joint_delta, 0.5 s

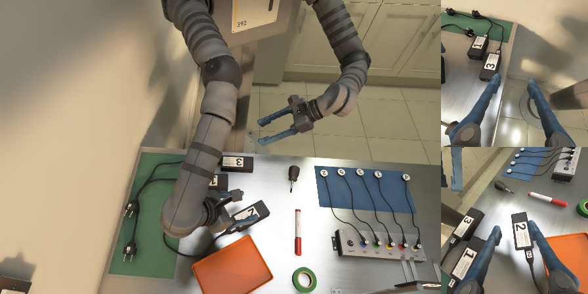R joints 92 -1 120 52 -37 -131 86, 632 -290 74, -6 70 -71, 100 6 -2, 64. L joints 51 15 -54 95 -118 97 -82, 429 -118 90, -33 -69 -64, -89 45 -1, 64. Camera 854 -462 814, -50 22 -84, 41 91 0

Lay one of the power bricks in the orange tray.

R487519505440501510520500 L497518503517511508496500
